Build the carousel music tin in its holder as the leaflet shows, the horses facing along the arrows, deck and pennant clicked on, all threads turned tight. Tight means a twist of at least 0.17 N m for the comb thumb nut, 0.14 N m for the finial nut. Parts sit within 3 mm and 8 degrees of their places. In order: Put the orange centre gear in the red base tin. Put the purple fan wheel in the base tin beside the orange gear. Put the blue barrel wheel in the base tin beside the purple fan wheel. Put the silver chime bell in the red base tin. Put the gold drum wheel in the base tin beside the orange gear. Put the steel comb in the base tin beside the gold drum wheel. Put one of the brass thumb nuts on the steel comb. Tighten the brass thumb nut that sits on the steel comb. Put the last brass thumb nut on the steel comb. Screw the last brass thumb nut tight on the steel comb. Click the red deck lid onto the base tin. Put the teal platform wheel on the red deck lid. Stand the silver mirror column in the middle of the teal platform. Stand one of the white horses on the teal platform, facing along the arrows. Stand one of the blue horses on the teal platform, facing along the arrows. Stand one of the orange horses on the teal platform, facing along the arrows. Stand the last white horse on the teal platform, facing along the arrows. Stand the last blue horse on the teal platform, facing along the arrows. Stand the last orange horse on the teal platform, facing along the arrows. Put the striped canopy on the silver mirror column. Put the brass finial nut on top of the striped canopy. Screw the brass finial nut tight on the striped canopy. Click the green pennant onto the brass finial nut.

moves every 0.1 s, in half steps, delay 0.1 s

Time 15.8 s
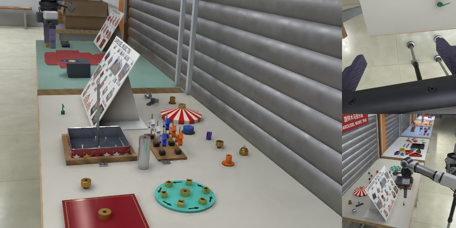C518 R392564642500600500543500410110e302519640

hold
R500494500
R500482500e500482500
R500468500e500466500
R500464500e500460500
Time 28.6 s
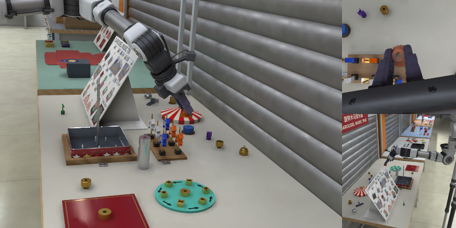C518 R519583528552581529550499413017e430516575

R391452516499490502500
R392452514501492502500
R392454514501494502500
R392452514e440462541
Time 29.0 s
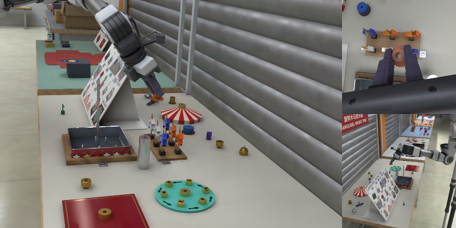C518 R498573531550581532555499416017e420506585

R389454515e438486548
R389456515500498500500e439506551
R392458514e439498545
R396466513499494502500e442488533
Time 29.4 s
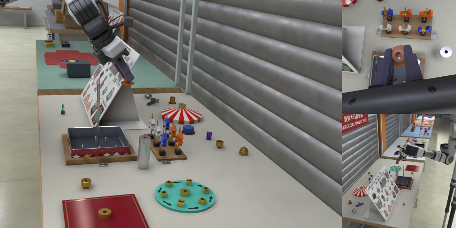C518 R476564534550580532556499417017e407501594

R407476512499492504500
R430492511499492504500
R458500507499492502500
R480504503
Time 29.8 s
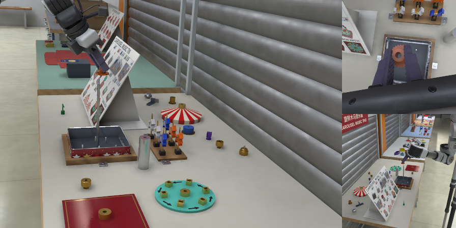C518 R459560537547581534560499420017e397499600

hold
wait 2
R500502500
R500506500498500501500
R500512500
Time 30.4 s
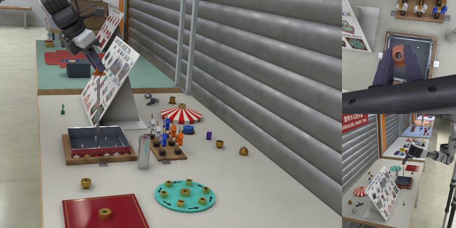C518 R458560537547581535561499420017e397499600

R500518500
R500524500
R500526500
R500526500
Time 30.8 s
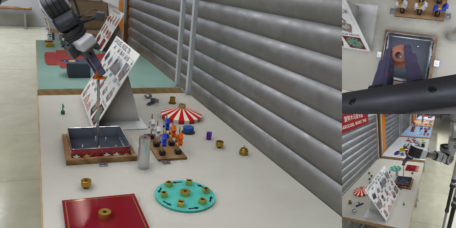C518 R458563537546582534561499421017e397500600

R500522500
R498516499
R498512499
hold
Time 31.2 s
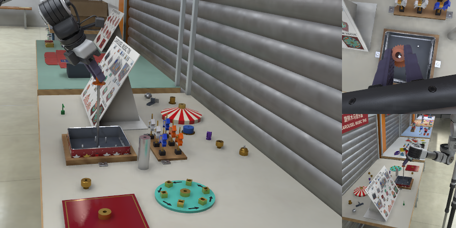C518 R458567537547581534561499420017e398502600

hold
R500508500
R500504500
R501502502
hold
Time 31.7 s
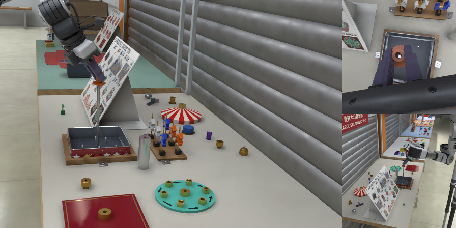C518 R458567537547581534561499420017e398502600

R503502503
R502502501
R499502498
R495502496
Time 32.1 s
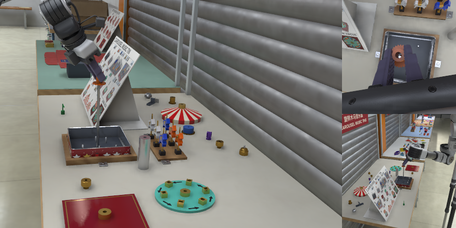C518 R458567537546582534561499420017e398502600

R493502496
hold
R500500500
R503500503
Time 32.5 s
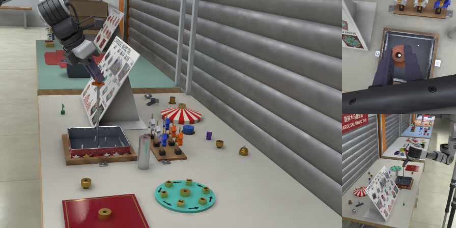C518 R457567536546582534561499420017e398502600

hold
R502502501
hold
R502502501
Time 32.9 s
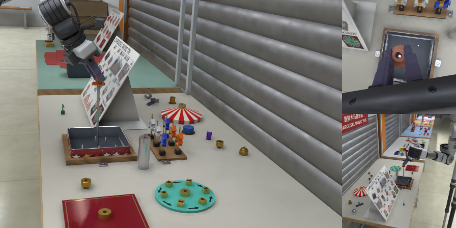C518 R458567537546582534561499420017e398502600

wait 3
R500502500
R500504500
R500506500
hold
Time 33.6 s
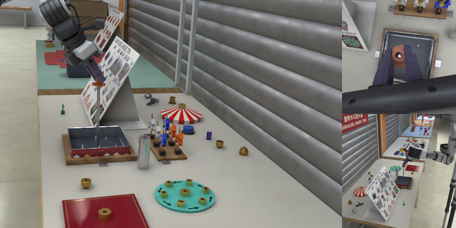C518 R458568537546582534561499420017e398502600

hold
R500502500
hold
hold
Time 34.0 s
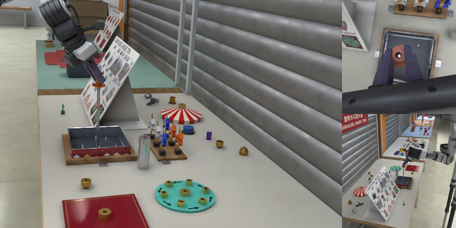C518 R458569537546582534561499420017e398502600

hold
R500514500
R500532500
R498558499
R499576498e525546499
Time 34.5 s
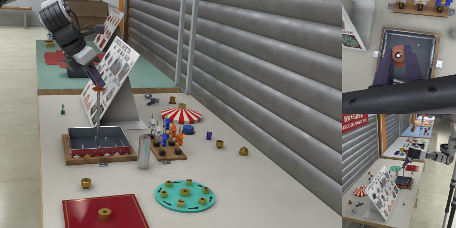C518 R458573537546582534561499420017e399504600

R499588498
R500592500
R500592500
R500592500
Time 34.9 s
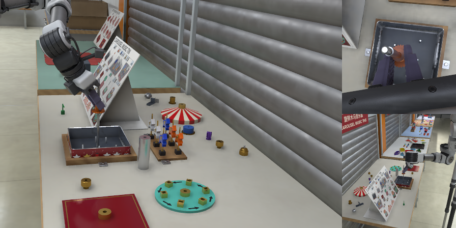C518 R458591537546582534561499420017e405513599

R501592498
R498590499e519560491
R498580499
R498568499
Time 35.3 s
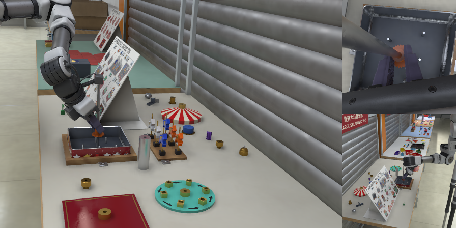C518 R458609536546582535561499420017e409524598

R501544498
R501524498
hold
hold
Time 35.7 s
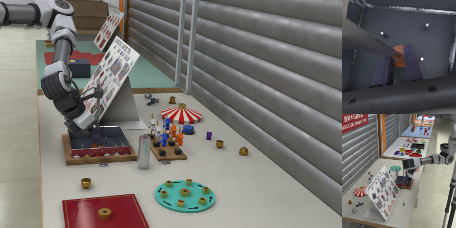C518 R458618536546582534560499420017e411530596

hold
R500500500500500500510
R500500500500500500508
hold
hold
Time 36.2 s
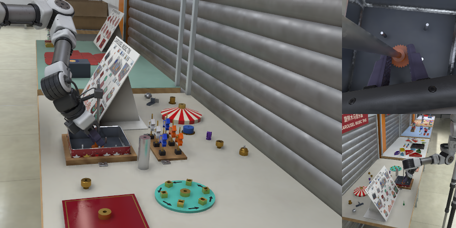C518 R458618536546582534560499420027e411531596

hold
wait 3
R497492497
R492482493
R484468485
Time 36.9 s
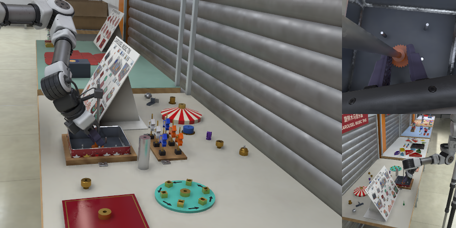C518 R458617536546582534560499420025e411530596

R480456475500498500500e507492496
R486446456499494502500
R500442444498490501510
R528446439498488501500
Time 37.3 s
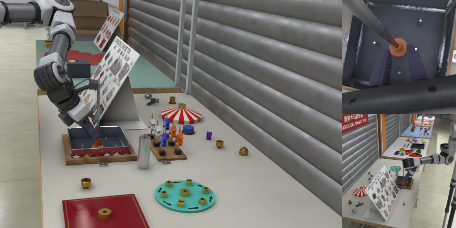C518 R454609531546582535562499421025e413529595

R557452448497488503500
R584460470499488504500
R599468498499488504500e521490479
R603474526497488503500e503494497
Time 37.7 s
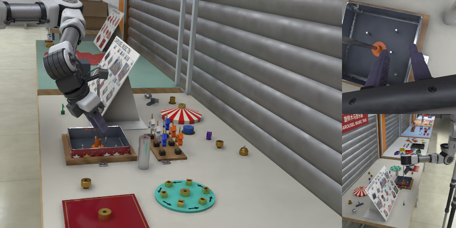C518 R464599521541584537568499427035e423527586

R600476544494486505500
R593476559494482505500
R589476568495480503500
R582480576495478503500
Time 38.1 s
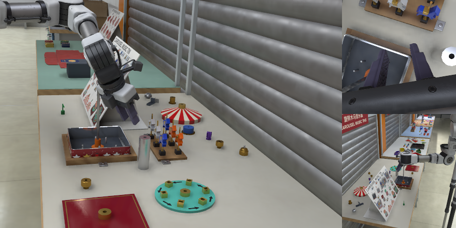C518 R484594528533586538576500434035e423525586

R580484582495476503500
R577492585495476503500e502510499
R577498585495478503500
R575508585498480501500
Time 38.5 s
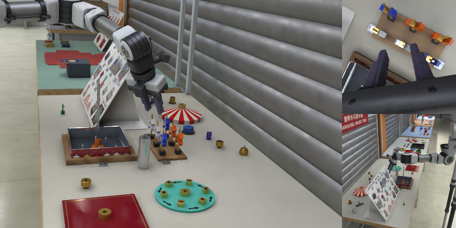C518 R500591544524588540585500448035e423525586

R578516581500484500500
R581526578502488499500
R584530575502490499500
R580536569502494499500
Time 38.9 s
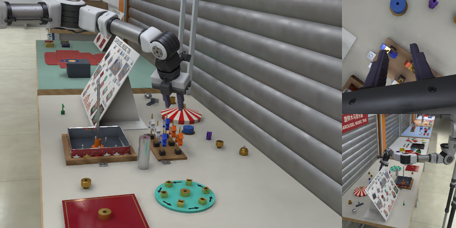C518 R517595563518589542591501459035e428529580

R576534562503498497500
R557530546503500497500
R540520528
R519510512502500499500
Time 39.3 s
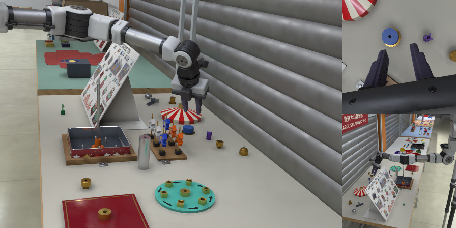C518 R529601574517589543592501462035e433533572

R508504502
hold
hold
B503498500
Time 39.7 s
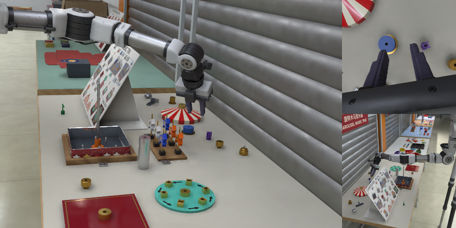C518 R532602575517588544592501462035e434534570

B510490500
B519481500
B525475500
B524477500
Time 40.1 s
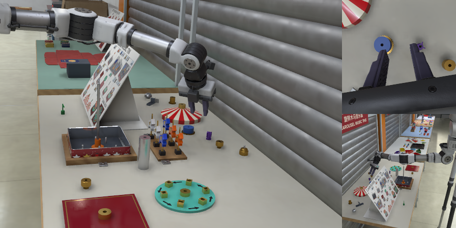C518 R536602573517588544592501462035e438534568

B516484500
hold
hold
hold
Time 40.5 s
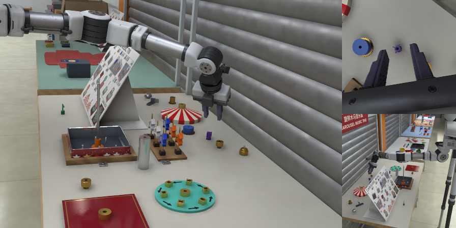C518 R545603568517588544592501462035e447534563

hold
hold
hold
hold
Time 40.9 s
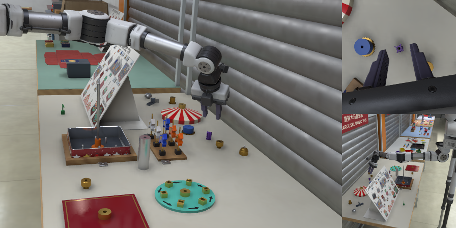C518 R544602568517588544592501462035e447534563

hold
hold
R500508500
R500516500
R501526498
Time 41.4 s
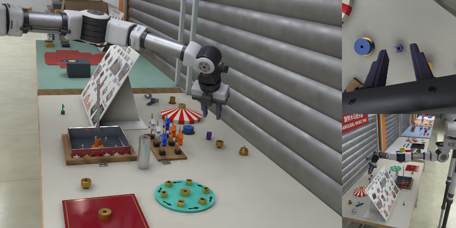C518 R544603568517588544592501462035e447535563

R501530498
R501528498
R500522500
R500512500
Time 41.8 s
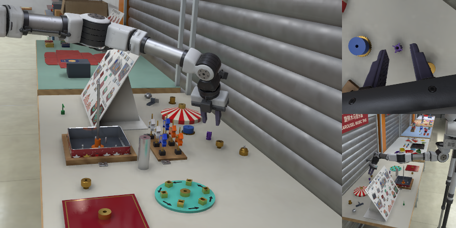C518 R544608568517588544592501462035e447537562

hold
hold
R496506499500506500500
R494516500500510500500
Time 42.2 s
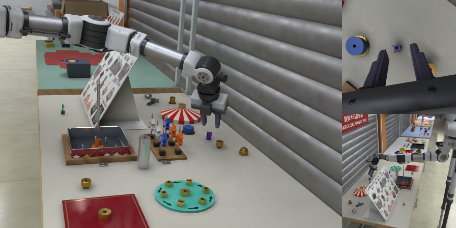C518 R544610568517588544592501461035e447538562

R494530507500512500500
R497540510500512500500
R502544515
R506538514
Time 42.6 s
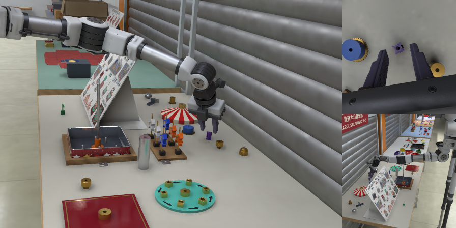C518 R543616569521588543589501454035e445540565

R507524512
R502514507
R501506504
hold
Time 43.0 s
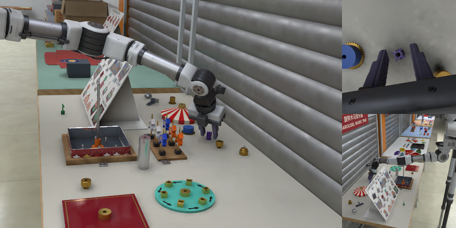C518 R544621572521588542589501454035e446543563

hold
R501500498500500500465
hold
hold
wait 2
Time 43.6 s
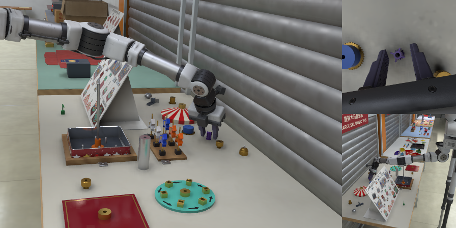C518 R544621571521588542589501454031e446543563

hold
hold
hold
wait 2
R498490501500502500500
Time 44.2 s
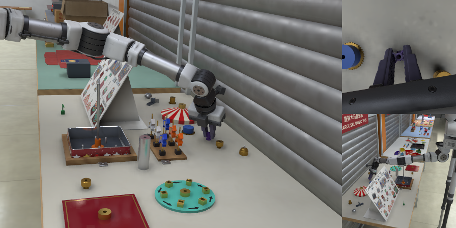C518 R544621571521588542589501454015e446543563

R496476501500506500500
R482454503500516500500
R466440501498528499500
R446428499498544501500
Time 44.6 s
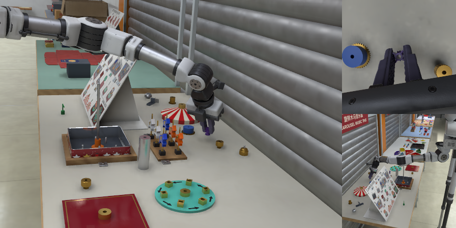C518 R542615572524588541585501447015e444540567

R430424490499554502500
R416430482499560502500e402450599
R407438475499560502500
R402450471499560504500
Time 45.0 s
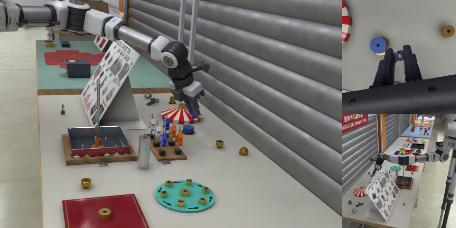C518 R529600569537588529560501420015e428529586

R399460468499560504500
R392472470499558502500
R388482476499556502500
R385492479498556501500e381488542
